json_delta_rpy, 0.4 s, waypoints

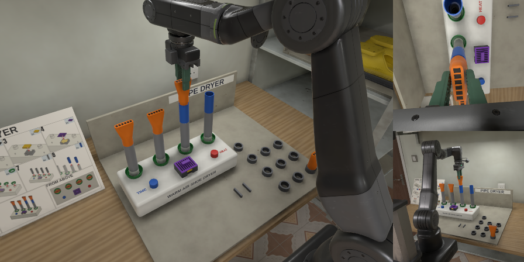R 642 59 355, 0 0 -100, -100 0 0, 22. Base. Camera 44 415 743, 64 -43 -63, -56 -83 0

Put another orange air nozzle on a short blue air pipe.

{"arm": {"position": {"x": -0.2, "y": -0.6, "z": -6.9}, "grip": 0.33}}
